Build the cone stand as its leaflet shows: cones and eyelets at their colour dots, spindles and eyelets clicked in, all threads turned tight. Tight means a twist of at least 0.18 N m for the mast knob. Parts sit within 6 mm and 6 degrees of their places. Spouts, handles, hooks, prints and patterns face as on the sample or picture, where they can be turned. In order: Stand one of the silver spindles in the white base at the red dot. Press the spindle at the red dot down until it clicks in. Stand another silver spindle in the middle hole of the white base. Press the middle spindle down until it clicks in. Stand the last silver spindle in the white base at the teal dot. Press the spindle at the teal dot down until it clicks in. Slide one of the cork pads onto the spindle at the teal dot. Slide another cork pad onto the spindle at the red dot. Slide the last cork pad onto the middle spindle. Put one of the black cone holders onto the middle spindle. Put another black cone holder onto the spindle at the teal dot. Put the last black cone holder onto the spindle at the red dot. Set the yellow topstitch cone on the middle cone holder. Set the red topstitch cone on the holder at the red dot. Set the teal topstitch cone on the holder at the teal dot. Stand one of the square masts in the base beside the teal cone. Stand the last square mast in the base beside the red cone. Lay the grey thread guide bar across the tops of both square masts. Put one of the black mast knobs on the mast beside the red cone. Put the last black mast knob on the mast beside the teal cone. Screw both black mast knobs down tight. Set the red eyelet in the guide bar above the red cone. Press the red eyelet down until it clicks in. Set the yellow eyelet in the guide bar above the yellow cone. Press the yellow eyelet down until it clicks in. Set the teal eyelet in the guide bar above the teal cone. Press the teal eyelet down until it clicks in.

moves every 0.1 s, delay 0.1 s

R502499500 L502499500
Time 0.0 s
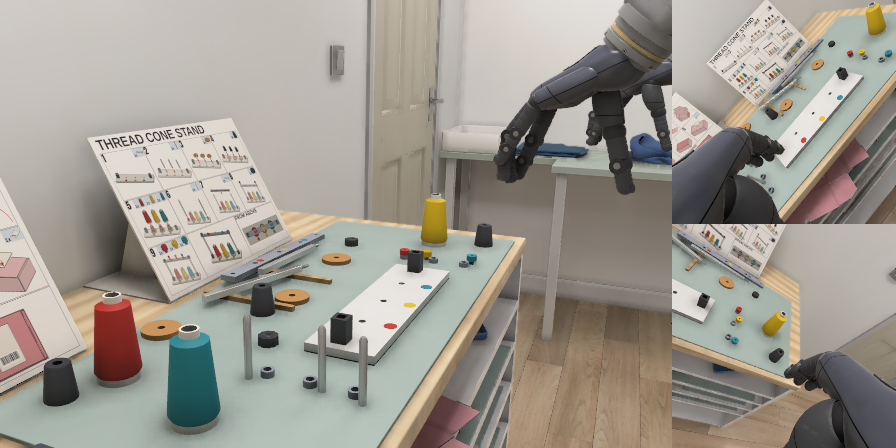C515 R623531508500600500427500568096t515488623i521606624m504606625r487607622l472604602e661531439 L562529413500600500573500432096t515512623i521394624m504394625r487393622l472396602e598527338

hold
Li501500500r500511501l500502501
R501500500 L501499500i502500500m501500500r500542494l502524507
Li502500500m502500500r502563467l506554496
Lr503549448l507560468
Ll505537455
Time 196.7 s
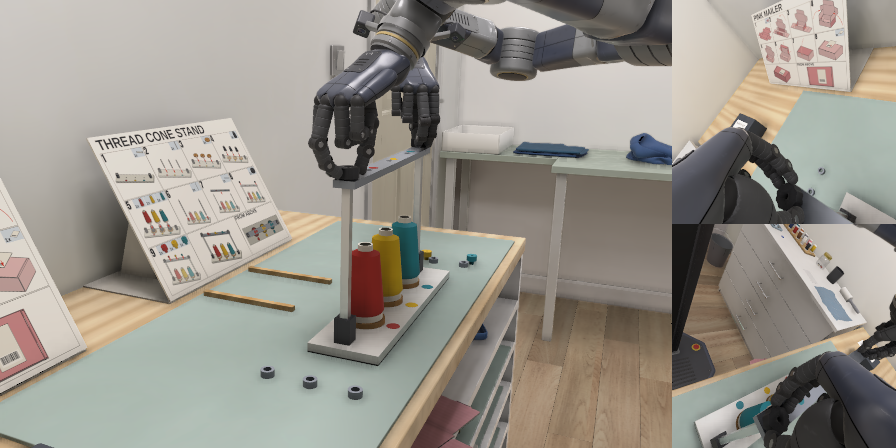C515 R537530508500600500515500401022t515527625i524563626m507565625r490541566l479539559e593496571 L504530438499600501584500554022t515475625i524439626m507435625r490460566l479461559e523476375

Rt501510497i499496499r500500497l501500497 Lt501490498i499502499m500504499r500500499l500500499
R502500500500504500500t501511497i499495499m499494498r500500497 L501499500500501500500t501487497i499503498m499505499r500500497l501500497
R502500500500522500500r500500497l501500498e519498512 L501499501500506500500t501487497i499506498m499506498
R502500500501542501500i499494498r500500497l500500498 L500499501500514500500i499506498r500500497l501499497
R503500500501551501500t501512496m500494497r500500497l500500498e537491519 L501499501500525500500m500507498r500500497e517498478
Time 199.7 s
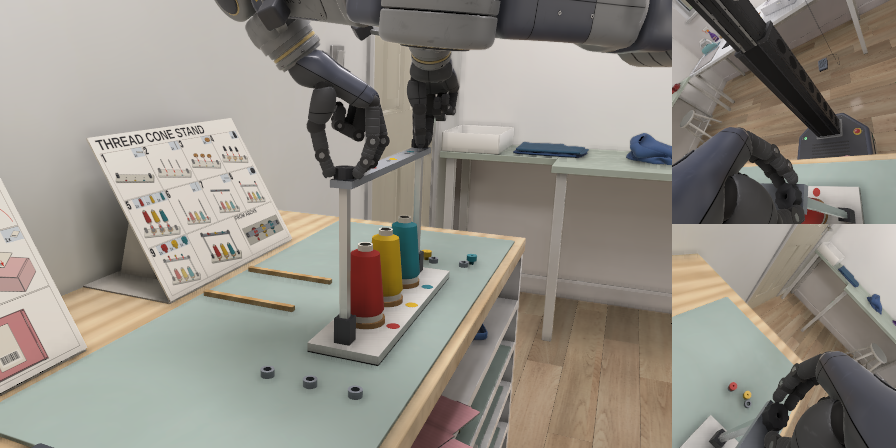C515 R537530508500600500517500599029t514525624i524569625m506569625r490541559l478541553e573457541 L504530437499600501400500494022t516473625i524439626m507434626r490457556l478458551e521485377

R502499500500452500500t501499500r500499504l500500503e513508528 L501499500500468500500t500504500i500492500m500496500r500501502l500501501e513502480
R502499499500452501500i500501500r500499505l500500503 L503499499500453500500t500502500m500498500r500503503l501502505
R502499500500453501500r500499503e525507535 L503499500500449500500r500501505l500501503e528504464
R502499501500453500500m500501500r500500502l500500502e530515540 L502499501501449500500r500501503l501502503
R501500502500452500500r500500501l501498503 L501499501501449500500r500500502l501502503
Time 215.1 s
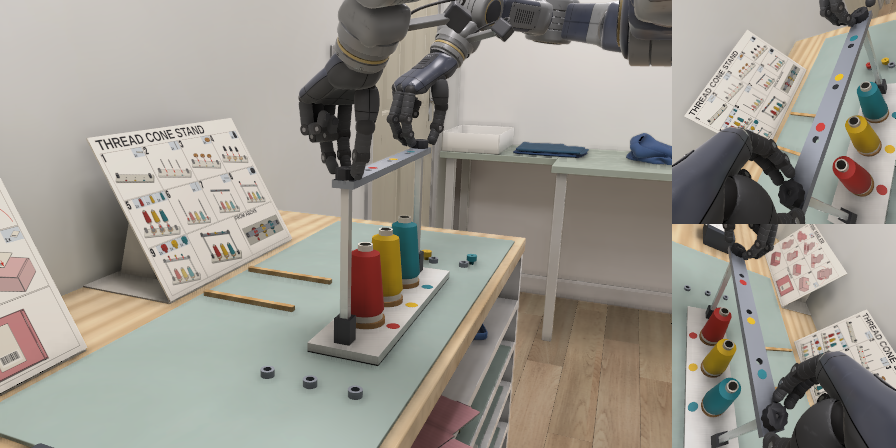C515 R537530509500600500410500456031t515524624i524570626m507570625r490540566l479539560e612479580 L504530437499600500543501410031t515476625i524431625m506430626r490460566l478461559e555470347

hold
hold
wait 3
L501500500e497514498
Le495530496
Le495537496
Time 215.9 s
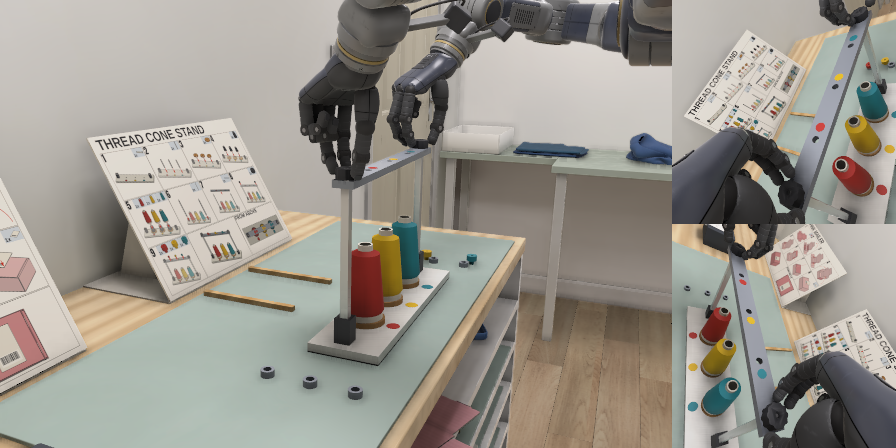C515 R537530509500600500410500456031t515524624i524570626m507570625r490540566l479539560e612479580 L504530437499600500543501410031t515476625i524431625m506430626r490460566l478461559e555472347

Le495537498
L501499500e495536500
R502499500 Le494535503
Le494530505
hold
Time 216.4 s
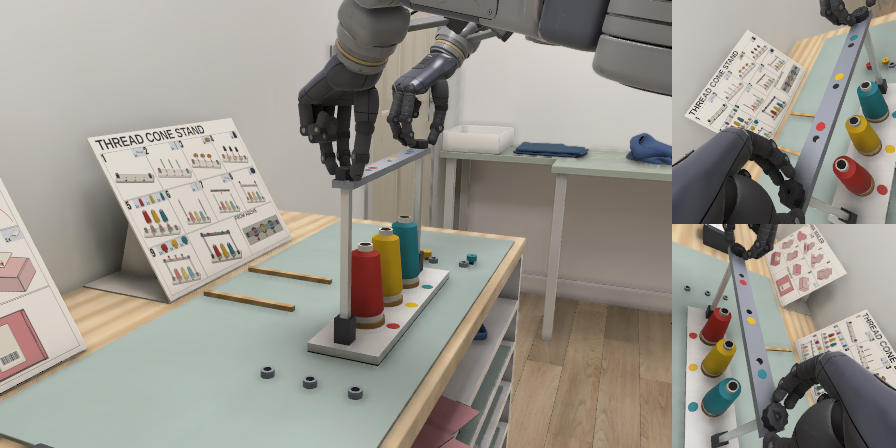C515 R537530509500600500410500456031t515524624i524570626m507570625r490540566l479539560e613480580 L504530437499600501543501410031t515476625i524431625m506430626r490460566l478461559e552493346

hold
hold
hold
R500500500500494500500 L501499500500482500500
R499500500500487500500 L501500501500464499500
R500500500500484500500 L502499501500458500500e492485503
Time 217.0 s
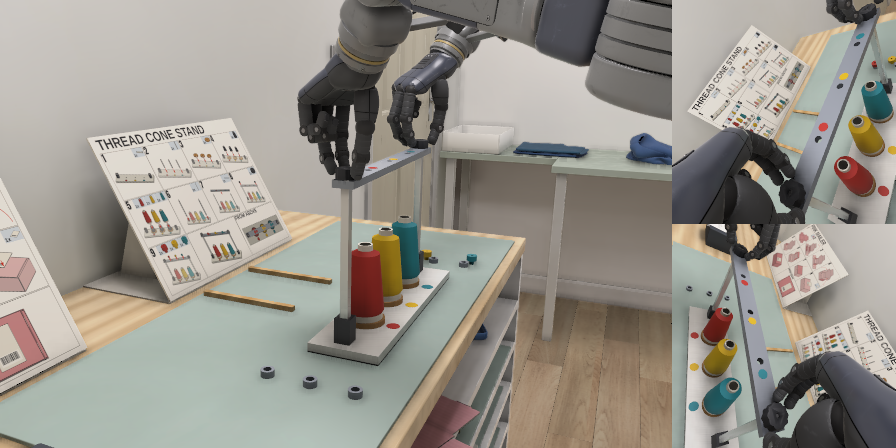C515 R537530509500600500412500453031t515524624i524570626m507570625r490540566l479539560e613480580 L504530437500600500552500415031t515476625i524431625m506430626r490460566l478461559e552494347

R501500501500483500500 L502499502500458500500
R501500501500478500500 L501499501500457500500
R501499500500471500500e490516497 L500499501500456500500
R501500500500467500500 L500499501501456500500
R500500500500466500500 L500500501500455500500e456482538
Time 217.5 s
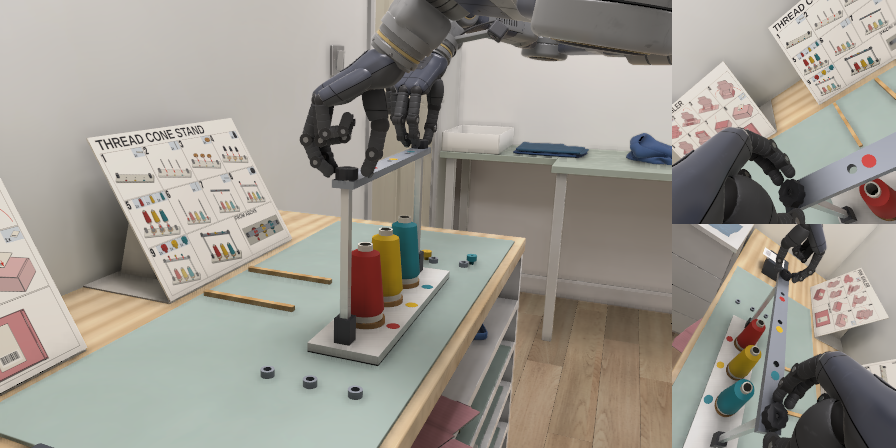C515 R537530509500600500437500422031t515524624i524570626m507570625r490540566l479539560e610488579 L504530437500600500598500479031t515476625i524431625m506430626r490460566l478461559e541485353

R500500500500466500500 L500500500500455500500e460473545
R501499500500466501500 L501499500500457500500t500497500i500502500m500503500e467478544
R502499499500466501500 L501498500499470500500t500494500i500505500m500506500
R501499499501467500500t500502500i500497500m500497500 L502499500499486499500
R501499499501477500500t500505500i500494500m500494500 Lt500495500i500505500m500506500
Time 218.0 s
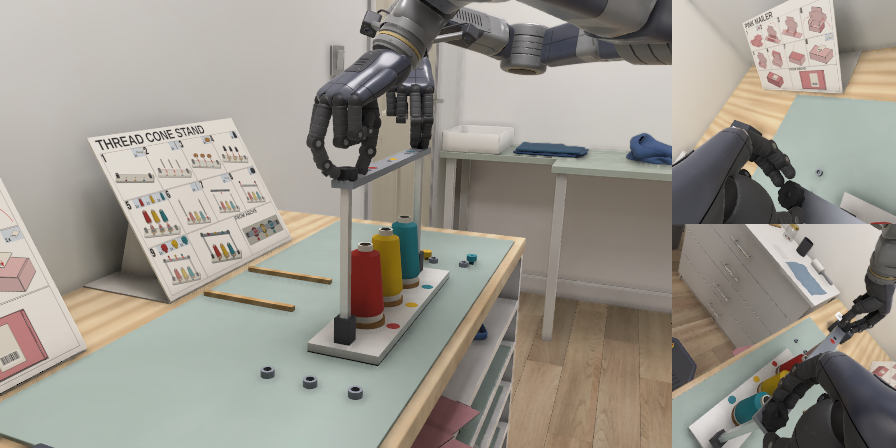C515 R536530509500600500497500400031t515524624i524570626m507570625r490540566l479539560e598494574 L504530438499600500586501551025t515473625i524433625m506433626r490460566l478461559e524476374

R501500499500490500500i500494500 Lt500498499i500501500m500502499
Rt500504500i500494500m500494500 Lt501490497i499504499m500505498r500500499l501500499
Rt500501500i499498500m500499500 Lt502482494i499507497m500508496r500500497l501499497
Rt500509498i499495498m499496498r500501499l500500499 Lt502478493i498509497m499510496
Rt501517495i498493497m499493496r500500497l500500497 Lt502480494r500500497l501500497
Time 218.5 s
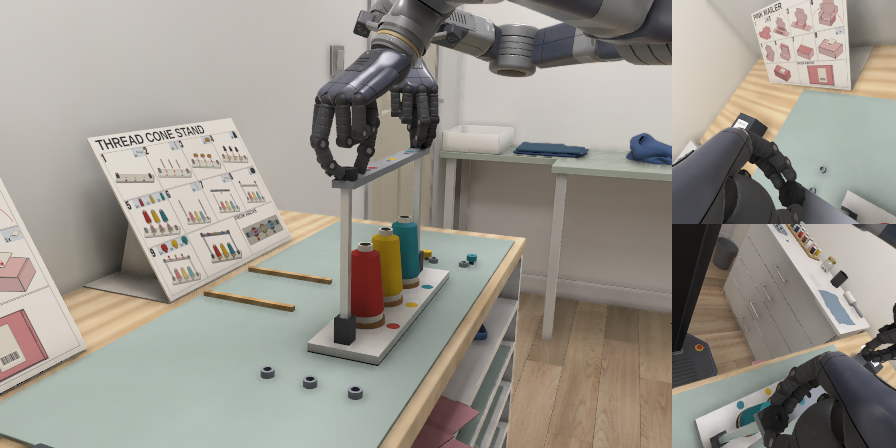C515 R536530509500600500519500402022t515526625i524564626m507564626r490540566l479539560e592494571 L504530438500600500584500554021t515471624i524436625m507435626r490460565l479461558e523476375

Rt502521493i499491497m499491496l501500497 Li498510497r500500497l500500498
Rr500500497 Ll500500498
R502499499500501500500t502520494i499490497m500490496r500500497l501501497 L501499500500504501500t502480493m500510496r500500497l500499498
R503499499500506500500i498489497r500500497e505496504 L501499499500522500500e515499478
R503499499500514501500r500500497l500500498 L502500498500541500500t502479493r500499497l500499498e533500457
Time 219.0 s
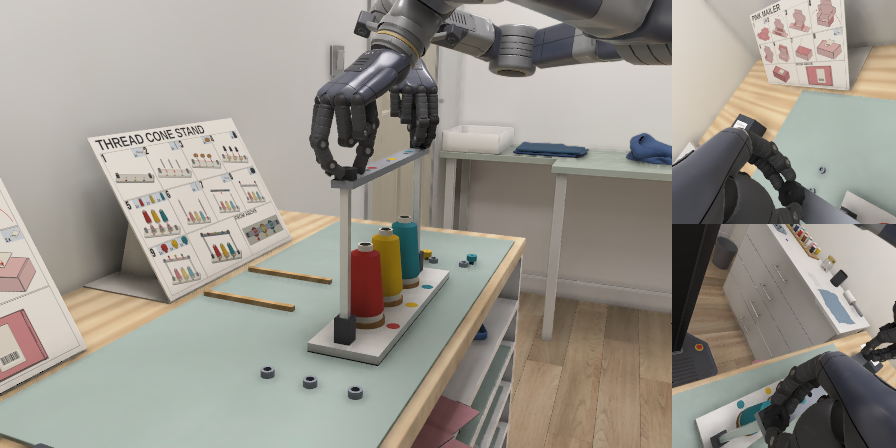C515 R536530509500600500518500402019t515529624i524563625m506564625r490540562l479539556e592494571 L504530438500600500585500552020t515471624i523435625m506436625r490460560l478460554e523476374

R503499499501523501500r500500497l500500498 L503499498501550500500
R503499499500530500500 L503499498500551500500e549514454
R501499500500535500500 L501499499500547501500i499511497r500499499l500499499e548500464
R500499501500538500500t502521493r499501498l500501499 L500500500501543500500e543482476
R501499501500539501500 L500499500501541500500e534483484
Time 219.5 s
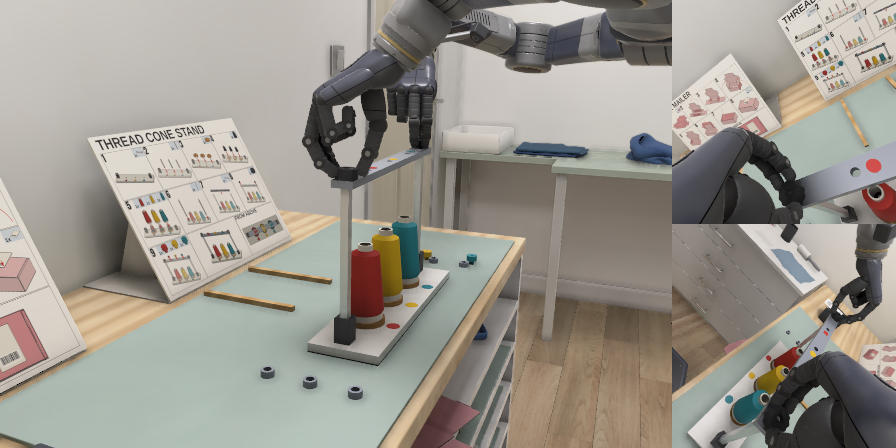C515 R537530508500600501472501404019t515529624i524562625m506564625r491540558l479540553e603492577 L504530437500600499595500470019t516470624i523435625m506436625r490459557l478459552e545478351

R501499501500538501500e520472508 L500499500501539500500t500480493r500499499e520501489
R501499500499537500500t503521493r500502499l500501499e514464503 L500499499501538500500
R501499500499537500500 L500499499501538500500
R501499500500537500500 L500499500500538500500
R502500500500538500500e487491494 L500499500500539501500e480527507
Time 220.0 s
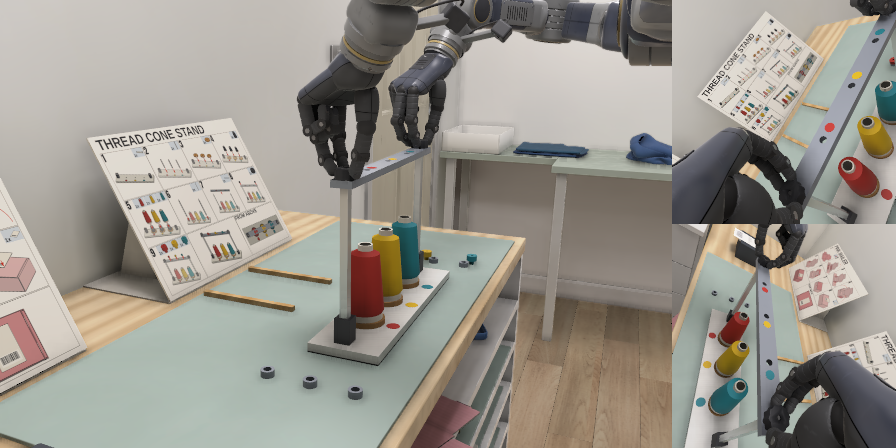C515 R537530508500600500416500446019t514529624i524563626m506564625r490542556l478542551e613477579 L504530437500600500550500413019t515470624i524435625m506436625r490458556l478458551e554481346

R501500500500541500500e475509493 L501499500500542501500
R501499501499543500500 L501499501500545501500
R501499501500546500500 L500500501500547500500e464510525
R501499500500550500500 L501500500499550500500t496480493r499499499
R501499501500552500500t507520494m499489496r500501499e452489463 L501499500499553501500e460497535
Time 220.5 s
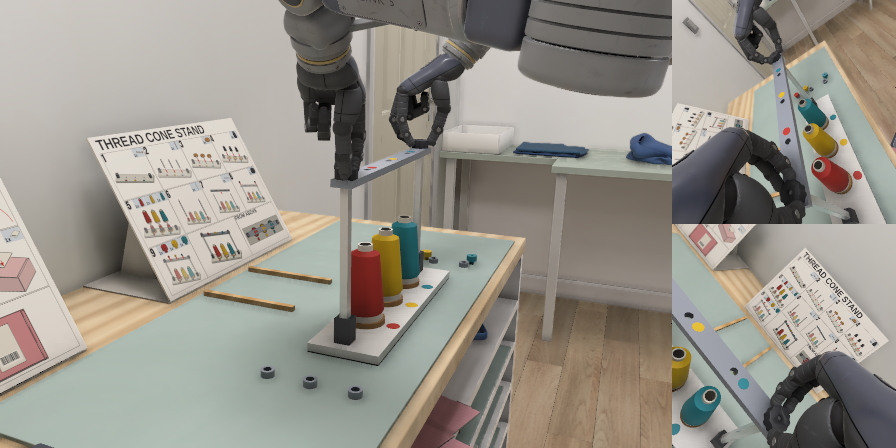C515 R537530508501600500402501521019t512529624i524562625m507565625r490542556l478542551e599472573 L503530437500600501472501404019t519470624i524434625m506438625r490458556l478458551e540492354

R502499502501552500500e456492460 L502499500499554501500t493481494i498514496m501506497e462492538
R502499501501544500500t511521494e467488463 L503499500499545500500e471484532
R502499501501530500500e482487476 L503499500499531500500t490482494e482479522
R503499500500499500500t514521494m500489496e501501502 L503499500500499500500e500501500
Rt516521493 Lt486482493i499516495m501505498
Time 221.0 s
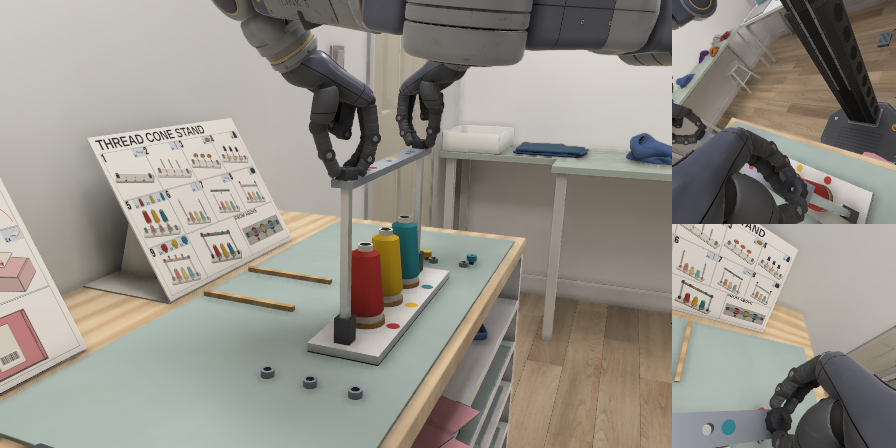C515 R536530508500600500448500585018t507529623i525560625m506564625r490543556l478542551e579466556 L503530438500600501410500457017t523468624i523432626m505439624r489457556l478458551e525487371

hold
R501500501500500500500
hold
R502499500t514521493i497490496m499488495
Rt508512497i498495498m499493497 Lt493490497i499508498m501503499
Rt501501500i500499500m500499500 Lt499499500i500501500m500501500
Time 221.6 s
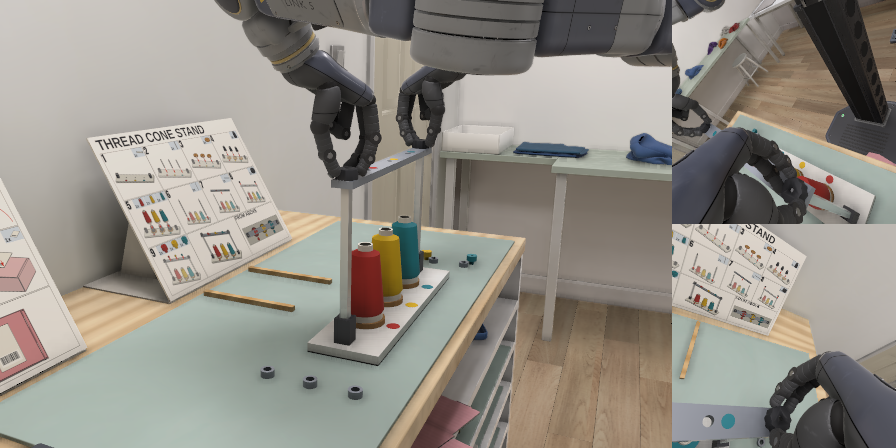C515 R537530508500600500439500579019t510529624i525561625m506565626r490543556l478542551e581468558 L503530438500600501415501447018t520470624i525433626m505439625r489457556l478458551e526489369

Rt500499500i500501500m501501500 Lt500501500i500499500m500498500
Rt500498500i500503500m501502500 L502499500t500502500i500497500m500497500
Rt501497500i500504500m500503500 Lt499503500i500496500m500495500
Rt502494500i500508500m500506500r500499502l500499501 Lt498506500i500495500m500492500r500501502l500501501
Rt503495501i499508500r500498504l500499504 Lt496505500i499498500m501492500r500502504l501502503
Rt503497501i499505500m500502500l500499503 Lm501495500r500501503l501502506
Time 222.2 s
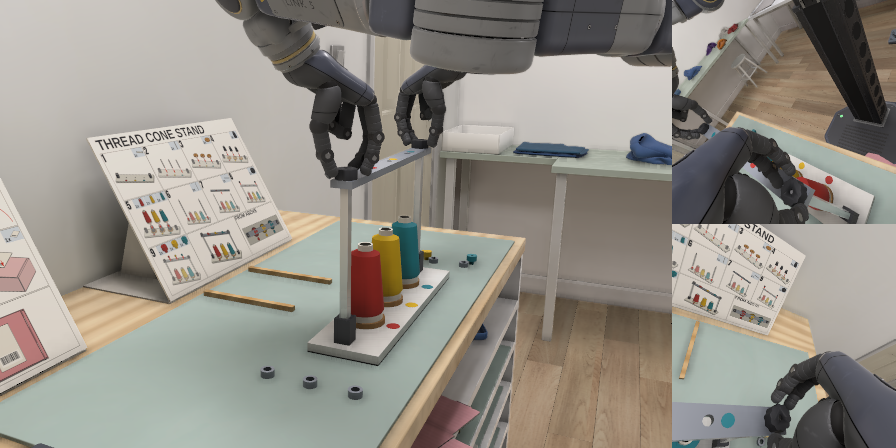C515 R537530508500600500440500580028t511525624i525567625m506569626r490543556l478541551e580468558 L503530438500600501415500448028t520474624i525428626m505433625r489457556l478458551e526489369

Rt503500500i499501500r500499506l501499505 Lt497501500r500501506l500501504
Lt498501500l500500503
Rl500500503 Lr500500503
Rr500500502l500500502 Lr500500502l501500502
Rr500500502 Lt499500500r500500502
hold
Rr500500501l501499501 Lr500500501l500501501
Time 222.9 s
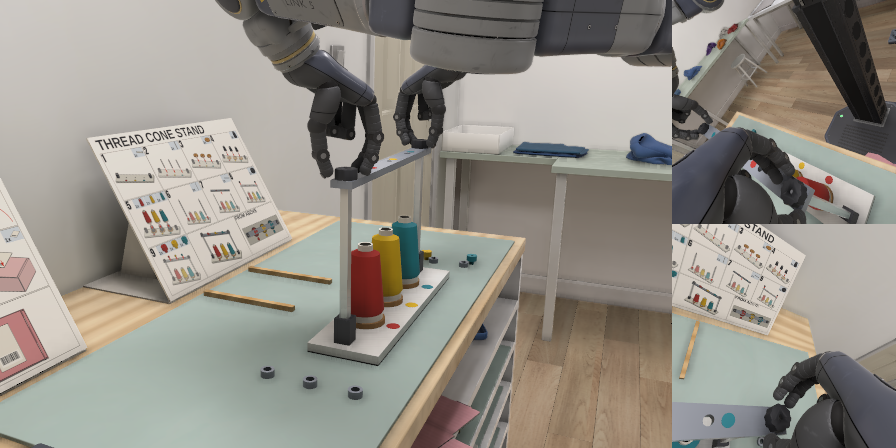C515 R537530508500600500440500580033t515523624i524571625m506571626r490541564l478540558e580468558 L503530438500600501415500448034t516478624i524428626m506428625r490459564l478460558e526489369

R501495501 L502494501
R502485501 L502485501
R502479501500498500500m500498499 L502479500500497501500t500501500l501500500
R502481500500493500500t501505499i499497499m500496498l500500499 L502480500500493500500r500500501
R502486500500488500500t500502500i500497500m500497500l500501500 L501486498500488500500
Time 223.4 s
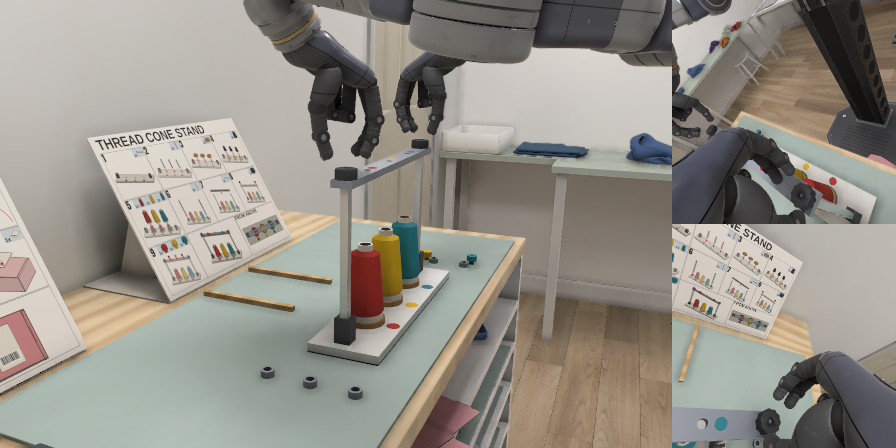C515 R537525508500600500439500579033t515523624i524571625m506571626r490541566l479539560e582466559 L503525438500600501416500446034t515478624i524428626m506428625r490459565l478461559e526487369

R501493501500485500500t500503500i500498500m500499500 L499493494500484500500e510496488
R501498501500483501500t501510498i499495499m500495499r500500498l500500498 L497498489500483500500e513498485
R501500501499482501500t500501500i500499500m500499500r500500501l500499500 L495500484500482500500
R501500504500482500500t501506499i500496499m500496499r500500499l500500499 L493500480500482500500
R501500506500482500500t500498501i500501501m500501501r500500501l500500501 L493499478500482500500
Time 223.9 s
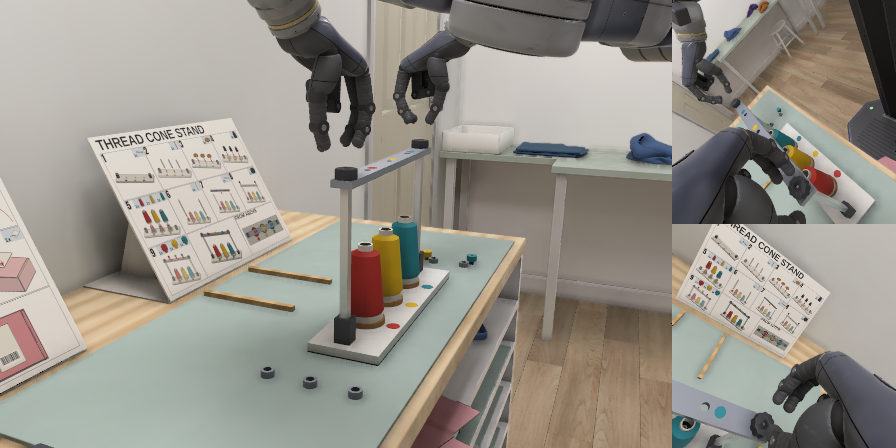C515 R537521508500600500417500555021t515530623i523566625m506566625r490540565l479539559e589465565 L501521432500600500437500422035t515478624i524428626m506428625r490459566l479461559e532486361

R501500507500482500500t500496501i500501501m500502501 L493500479500482500500
R501499509500482500500t499495501e526508518 L493501479500482501500e519497484
R501499510499482500500e527509516 L493504480500482501500e519497486
R502500510499482500500 L494508481499483500500e518502488
R501500510500482500500 L494513482500483500500e517505489
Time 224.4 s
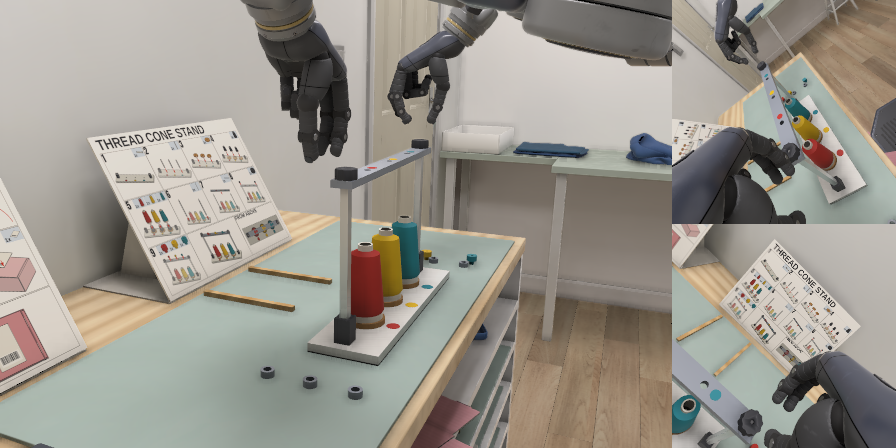C515 R537521513500600500403500524025t515527624i524567626m506567625r490540566l478539559e602470574 L496523420499600500467500405035t515478624i524428626m506428625r490459566l479461559e543486352

R501500510500482500500 L494517482500482500500e519508489
R501500510500482500500 L495519483500482500500
R501499510500482501500 L495519484500483500500
R501499510500483501500 L496517486500485500500
R501500510500483500500 L498512490499489501500
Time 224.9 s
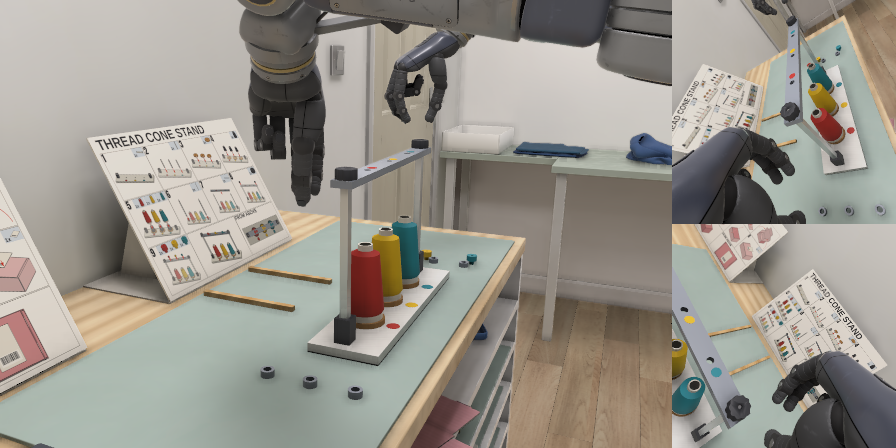C515 R537521518500600500401500490026t515527624i524567626m506567625r490540566l478539559e614478580 L492533411500600500500500400035t515478624i524428626m506428625r490459566l479461559e553491346

R500500510500482500500 L499507494499493501500
R500500511500482500500e510512503 L500503497
R500501510500482500500
R501504509500481500500
R501509509500481501500
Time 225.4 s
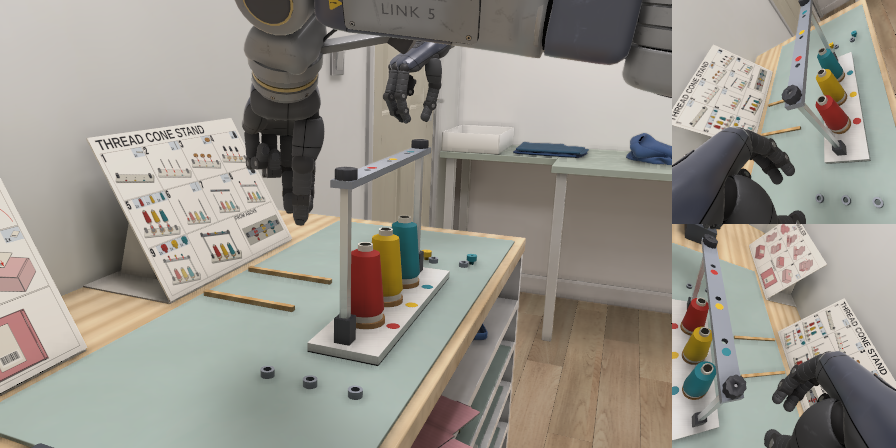C515 R536522523500600500410500457026t515527624i524567626m506567625r490540566l478539559e620485582 L491536408500600500509500400035t515478624i524428626m506428625r490459566l479461559e556493345

R501516509500482501500
R501523509500482500500
R501530508501482500500e498521497 L501499501
R501534507501482500500e497521496
R501534508500482500500e496522495
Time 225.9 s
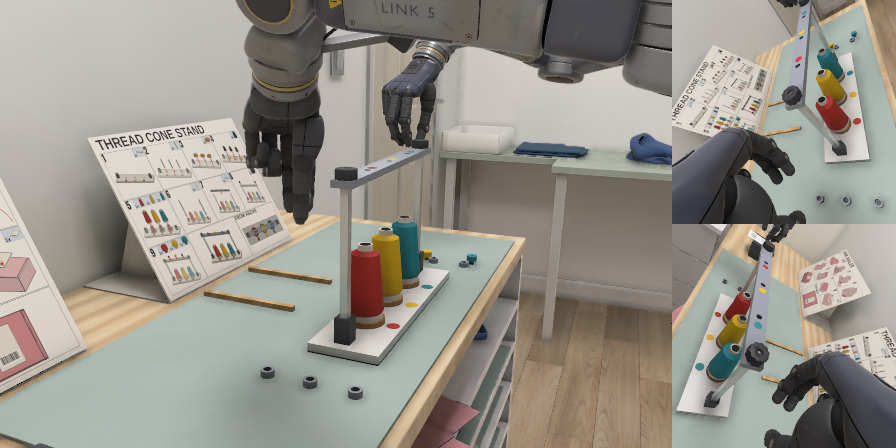C515 R536534528500600500430500429026t515527624i524567626m506567625r490540566l478539559e621498581 L491535408499600499509500400035t515478624i524428626m506428625r490459566l479461559e556493345

R501534508500482500500e495522494
R501535507500482501500e495520494
R501535507500482501500
R501534508501482500500
R500534508501482500500
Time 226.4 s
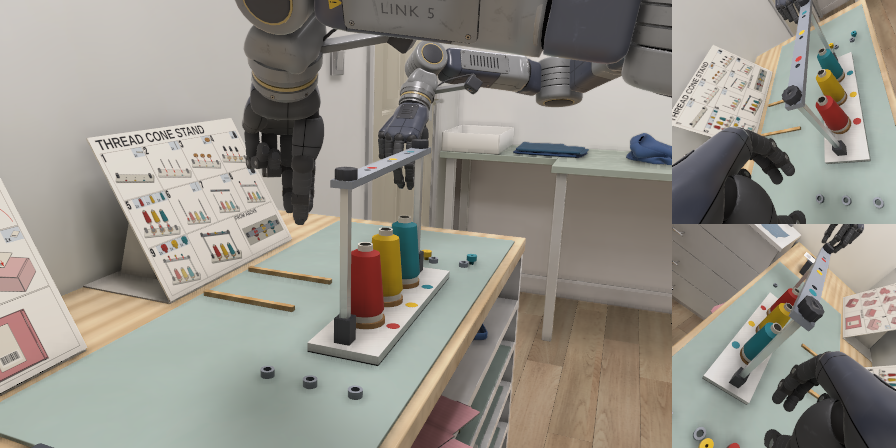C515 R536554532500600499458499409026t515527624i524567626m506567625r490540566l478539559e618509578 L491536408499600499509500400035t515478624i524428626m506428625r490459566l479461559e556493345

R500534507500482500500
R501533507500482500500e485509492
R501532507500483501500e485506492
R500529506500486501500
R501524504501492500500
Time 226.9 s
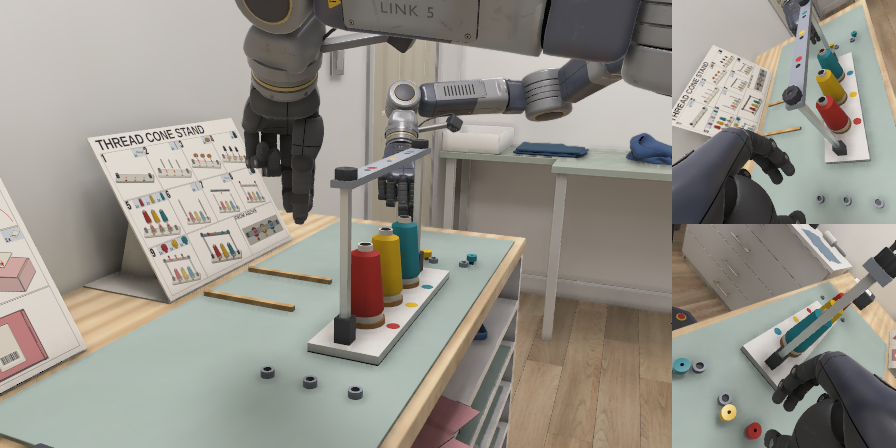C515 R536572536500600499490499401026t515527624i524567626m506567625r490540566l478539559e611516574 L491535408499600499509500400035t515478624i524428626m506428625r490459566l479461559e556493345

R501516502501497500500
R501506501
R501501500
hold
hold
R500506500500499500500
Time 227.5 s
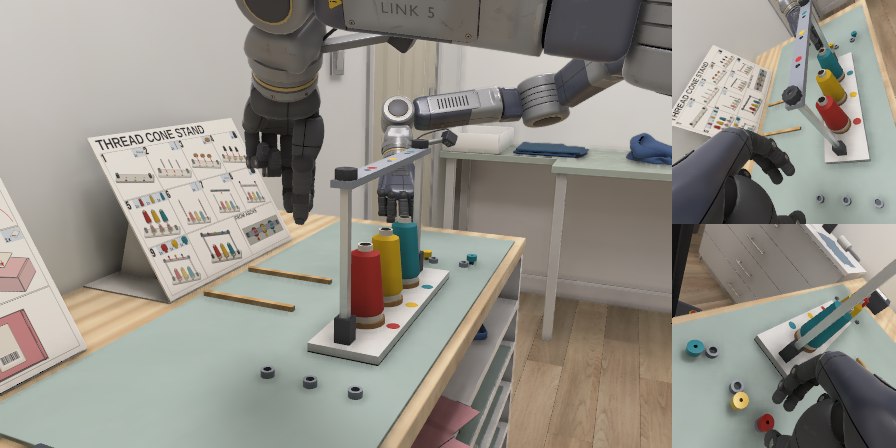C515 R536578537500600500495500400026t515527624i524567626m506567625r490540566l478539559e609519572 L491536408499600500509500400035t515478624i524428626m506428625r490459566l479461559e556493345

R500513500
R500515499
R501513500t500504500i500495500m500496500
R501508500500499501500i500494500m500495500
R501504500t500504500i500494500m500495500
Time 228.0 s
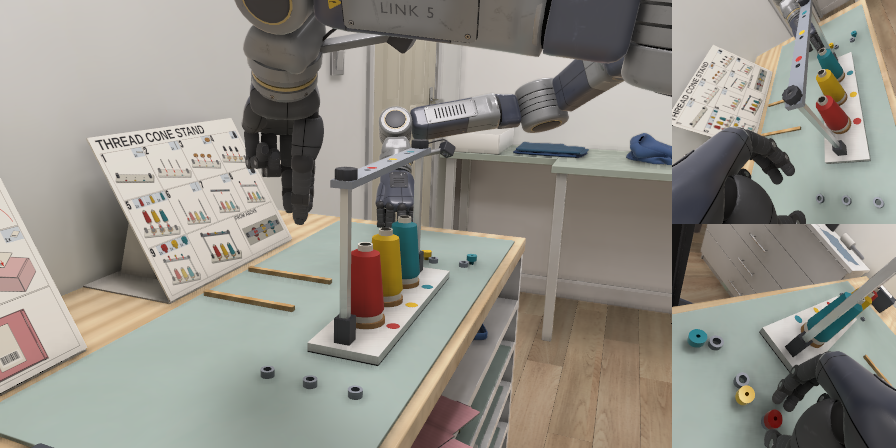C515 R535584536500600500496500400024t515527624i524566626m506567625r490540566l478539559e608521570 L491536408499600499509500400035t515478624i524428626m506428625r490459566l479461559e556493345

Rt500504501i500494500m500495500
Ri500494500m500495500
R501500500t500505500i500493500m500494500
Rt500500499i500499499m500494499
Rt501507498i499496498m500498499
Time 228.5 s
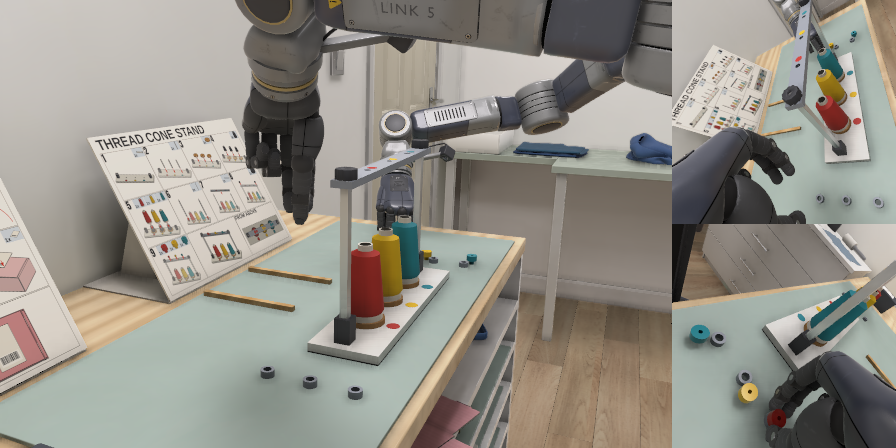C515 R535585536500600500497500400013t515531625i524558626m506559626r490540566l478539559e608522569 L491536408499600499509500400035t515478624i524428626m506428625r490459566l479461559e556493345

Rt501512497i499495498m500497498r500500498l500500498
Rr500500497l501500497
hold
R502498500i498494498m499496498r500500497l501501497
R502490500r500500497e499493504
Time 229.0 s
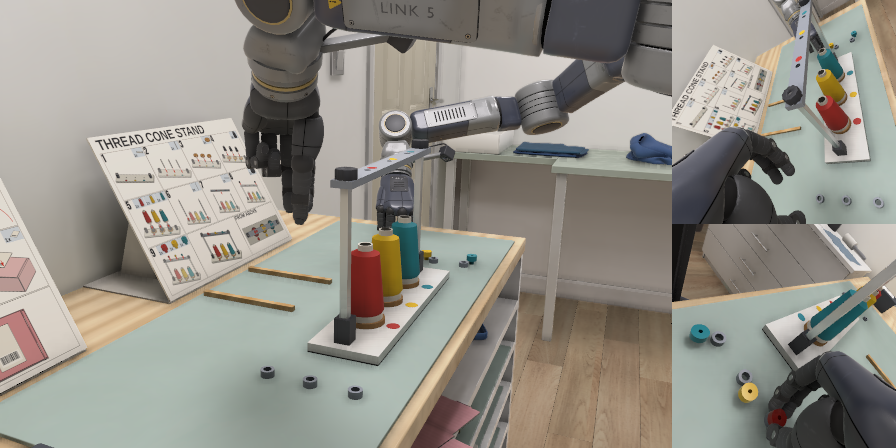C515 R535586536500600500496500400010t515533625i525558626m507559626r490540563l479539557e608522569 L491536408499600499509500400035t515478624i524428626m506428625r490459566l479461559e556493345

R500481500
R497474496r500500497l500500498
R493468492
R488461487e485482501
R485456483r499501498l500501499e480478500
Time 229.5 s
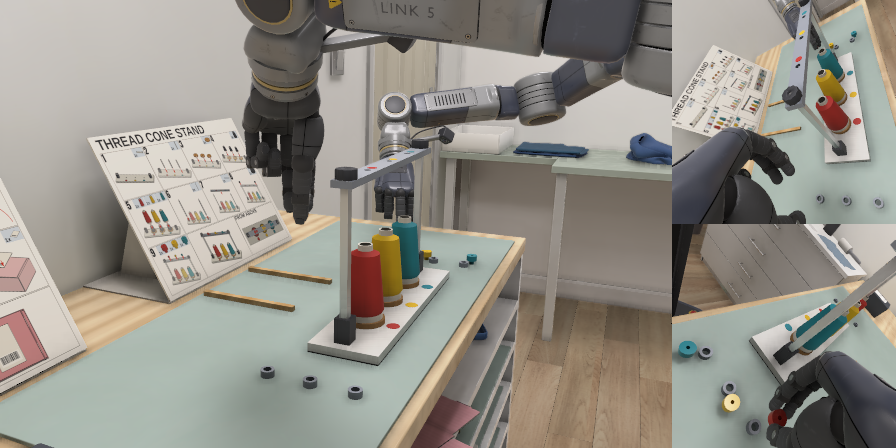C515 R534575535500600500496500400010t515533625i524558626m506558625r491540559l479540553e606517571 L491536408499600499509500400035t515478624i524428626m506428625r490459566l479461559e556493345

R484454482e479477498
R484453482e478477496
R484453482r500501499l500501499e478476494
R484454482e476476491
R484454482e477476489
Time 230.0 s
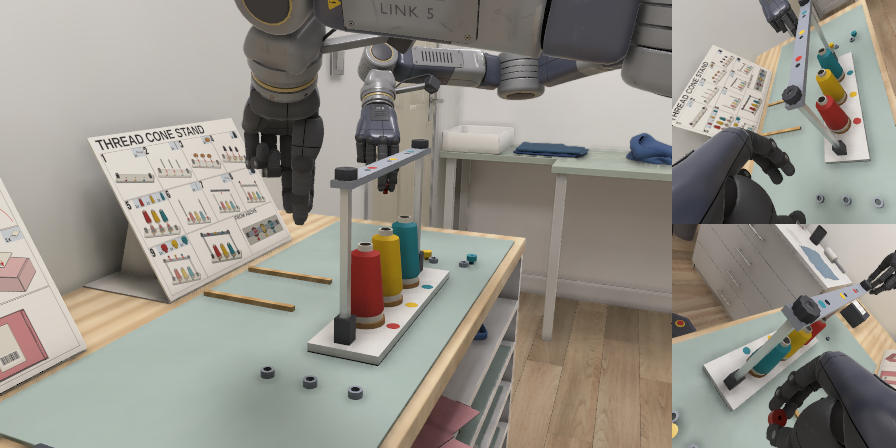C515 R524550525500600500496500400010t515533625i524558626m506558625r490541557l478541552e595504571 L491536408500600499509500400035t515478624i524428626m506428625r490459566l479461559e556493345

R484455481e477475487
R484460475e475477483
R484467467e474479479
R485478458
R486489453
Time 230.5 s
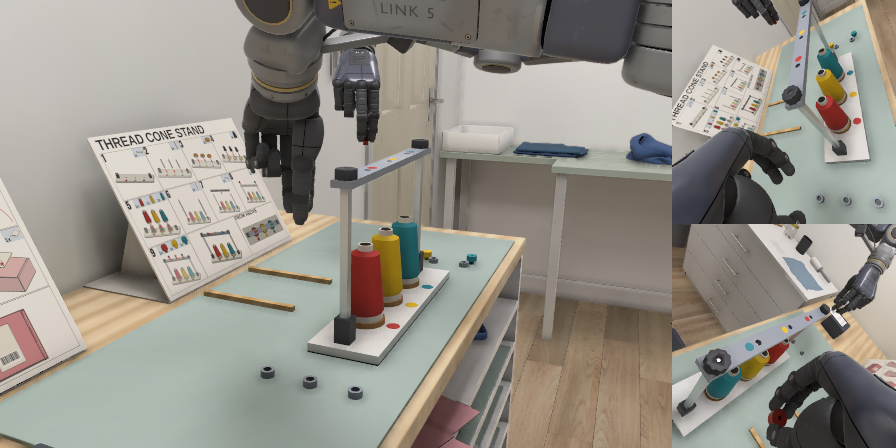C515 R514527512500600500497500400010t515533625i524558626m506558625r490542557l478542551e582491563 L491536408499600499509500400035t515478624i524428626m506428625r490459566l479461559e556493345

R488496451
R491499450e480497472
R496500449e482494473
R501500449e485495474
R507499449
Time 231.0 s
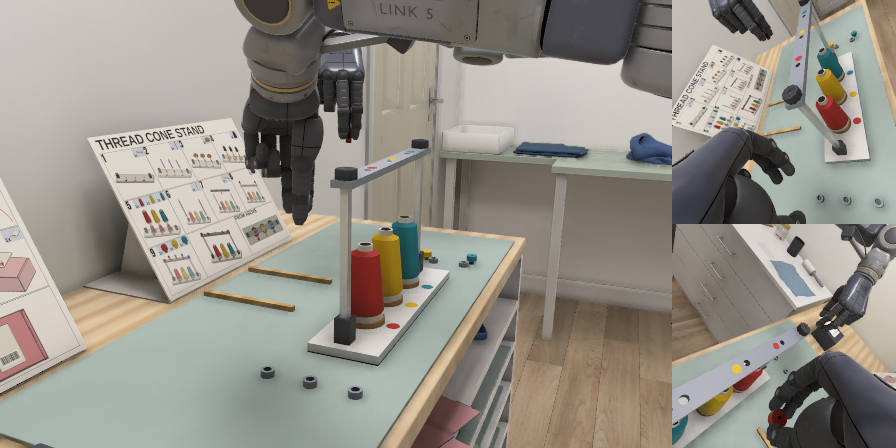C515 R506524485500600500497500400010t515533625i524558626m506558625r490542557l478542551e569488548 L491536408500600499509500400035t515478624i524428626m506428625r490459566l479461559e556493345

R512499450
R514499452
R514500456r500501499
R510505471e495499487
R506510487e499503495
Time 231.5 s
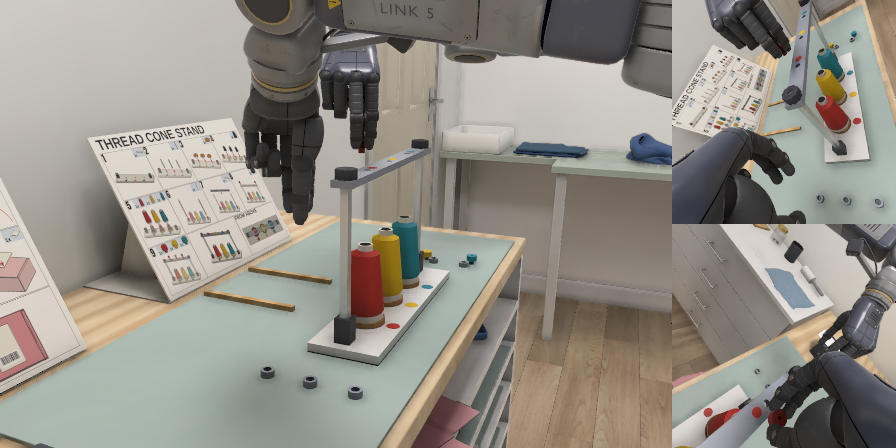C515 R510524457500600500497500400010t515533625i524558626m506558625r490542556l478542551e563488536 L491536408499600499509500400035t515478624i524428626m506428625r490459566l479461559e556493345

R503507497t501511497i499493498
hold
Rm500495498
hold
hold
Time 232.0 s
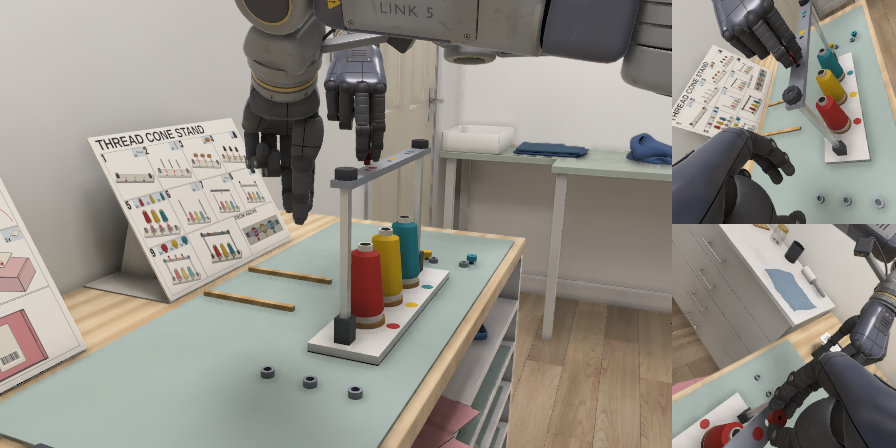C515 R511527454500600500497500400010t514533625i524557626m506559625r490543556l478542551e562488534 L491536408499600499509500400035t515478624i524428626m506428625r490459566l479461559e556493345

R502502500
R501504501
R501505501
R501505501
R502505500
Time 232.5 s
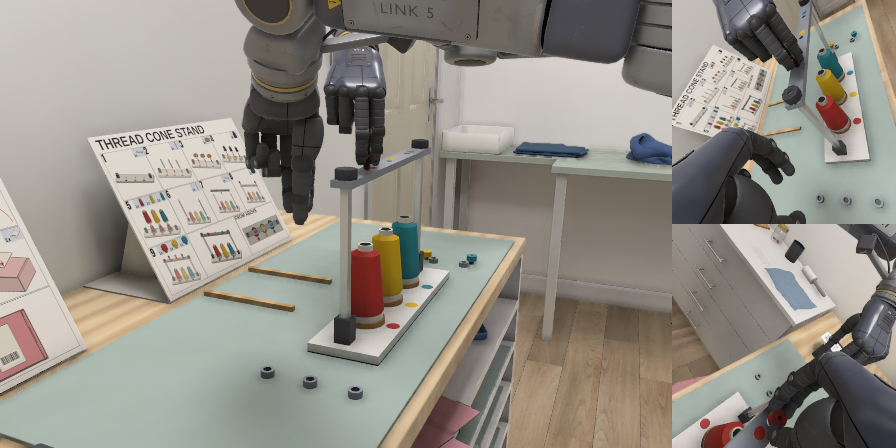C515 R511529453500600500497500400010t514533625i524557626m506558625r490543556l478542551e562489534 L491536408499600500509500400035t515478624i524428626m506428625r490459566l479461559e556493345

R502503500
hold
hold
Rt501507498i499496498m500497499
Rt500501500i500499500m500499500
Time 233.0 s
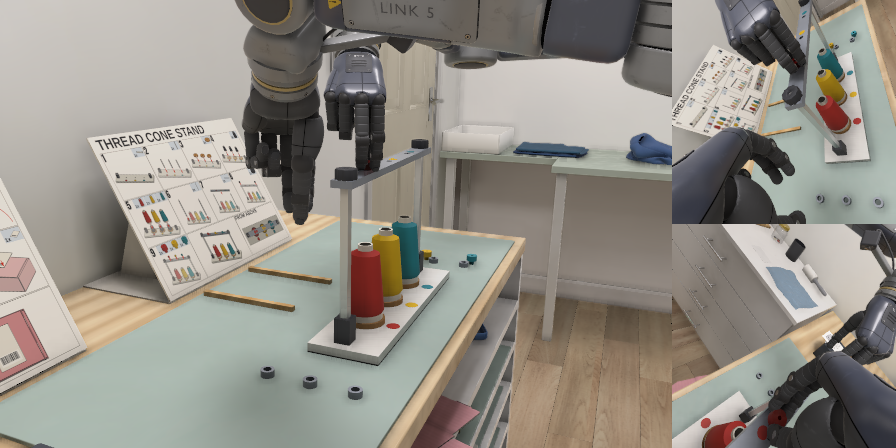C515 R511530453500600500497500400010t514533625i524557626m506558625r490543556l478542551e562490534 L491536408499600500509500400035t515478624i524428626m506428625r490459566l479461559e556493345

Rt500499500i500501500m500501500
Rt500498500i500503500m500503500
Rt500497500i500504500m500504500
Rt500494500i500509500m500506500r500499501l500499501
Rt501495499i499506499r500497503l500500503
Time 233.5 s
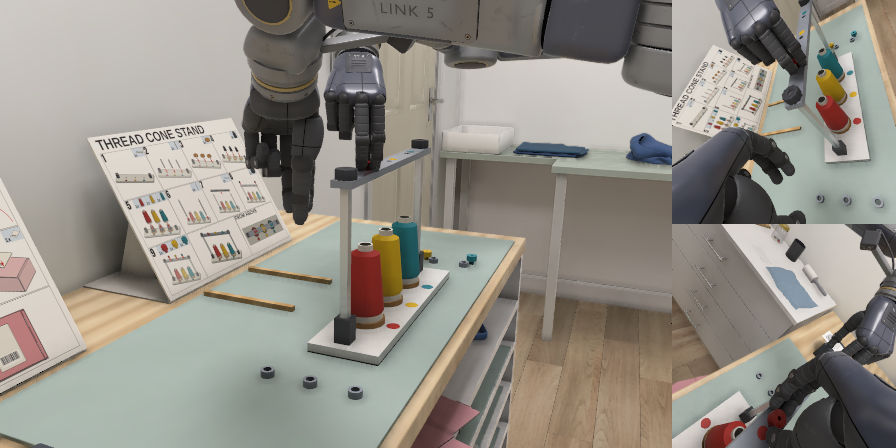C515 R511530453500600500497500400017t514529625i524561626m506562626r490543556l478542551e562490534 L491536408499600500509500400035t515478624i524428626m506428625r490459566l479461559e556493345

Rr500498506l501498505
Rt501501500r500499504l500499503
Rt500502500r500500503l501498503
R502496501i500499500r500500502l501499503
R501489502499500500500r500500502
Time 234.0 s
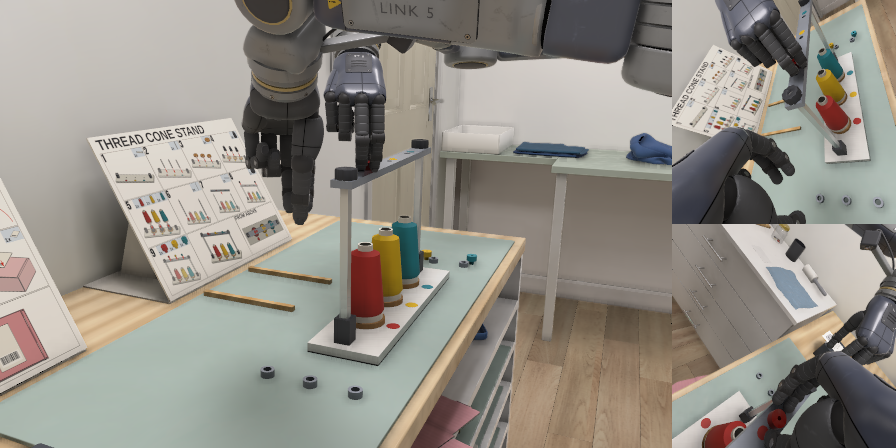C515 R511530453500600500497500400024t515527624i523566625m506566626r490540562l479539557e562490534 L491536408499600500509500400035t515478624i524428626m506428625r490459566l479461559e556493345

R499486506498500500500t500501500r500500502l500500502
R495491512496500500500r500500502
R494499514496500500500r500500502l500500501
R497506509
R501510503499500500500e501504502
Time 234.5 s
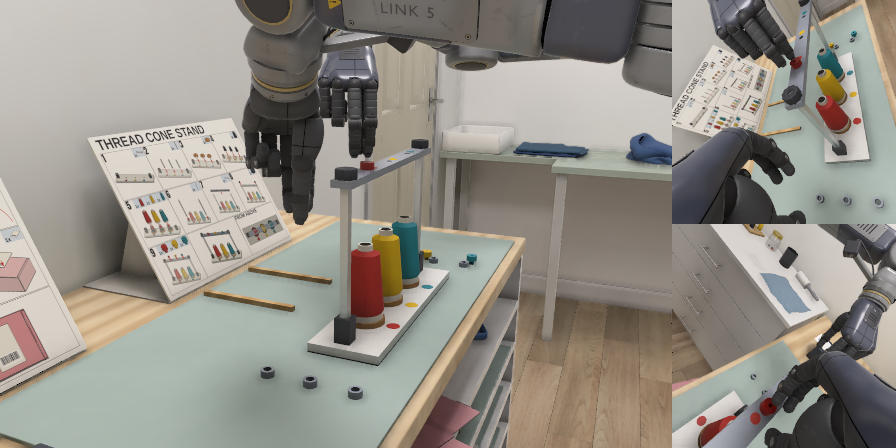C515 R509527458500600495497495400022t515528624i523565625m506566626r490540565l479539559e563491537 L491536408499600499509500400035t515478624i524428626m506428625r490459566l479461559e556493345

R502510500
R502512500
R501515500i501502501
R501517502i501504502
R501517503i501506503
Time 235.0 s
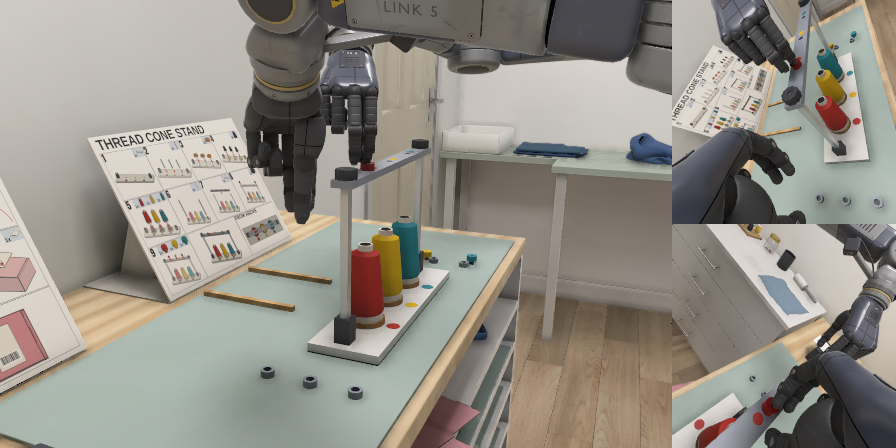C515 R509529456500600492496492400020t515528624i523560623m506566626r490540566l479539559e564493537 L491535408499600500509500400035t515478624i524428626m506428625r490459566l479461559e556493345

Ri501508504
Ri502509504
Ri502511504
R501513504i502512504
R501504505i502513504
R500496510503502500500t500498500i502515503m500501499
